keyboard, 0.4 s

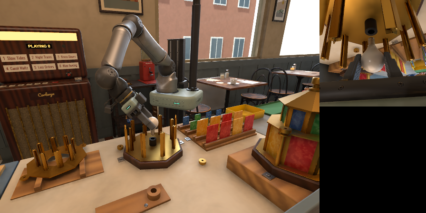R -32 251 561, 66 75 -1, 3 -1 100, 43. Base. Camera 362, -1 32 95, 100 2 0

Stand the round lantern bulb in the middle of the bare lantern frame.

> f5 x3
